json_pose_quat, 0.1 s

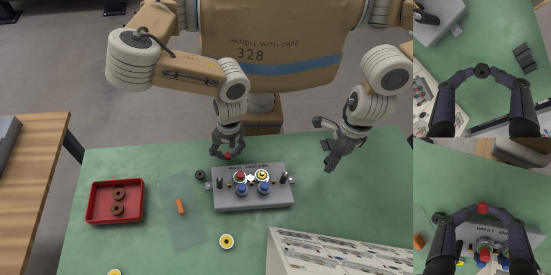R 288 -125 30, 0 0 -100, -27 96 0, 16, tips 0 -16 146, 0 17 146. L 341 153 88, 0 0 -100, -88 48 0, 25, tips 0 21 146, 0 -21 147. Base. Camera 702 -147 731, -56 -5 -82, -3 100 -5
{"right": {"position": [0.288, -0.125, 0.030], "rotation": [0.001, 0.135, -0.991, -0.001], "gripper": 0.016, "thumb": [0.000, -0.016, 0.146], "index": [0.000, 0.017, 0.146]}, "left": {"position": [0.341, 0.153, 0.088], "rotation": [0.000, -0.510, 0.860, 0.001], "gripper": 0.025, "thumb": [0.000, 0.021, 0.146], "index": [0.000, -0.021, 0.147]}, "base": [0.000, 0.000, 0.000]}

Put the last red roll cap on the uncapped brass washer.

{"right": {"position": [0.289, -0.125, 0.045], "rotation": [0.002, 0.135, -0.991, 0.000], "gripper": 0.001, "thumb": [0.000, -0.002, 0.140], "index": [0.000, -0.003, 0.137]}, "left": {"gripper": 0.010, "thumb": [0.000, 0.005, 0.140], "index": [0.000, 0.002, 0.138]}}
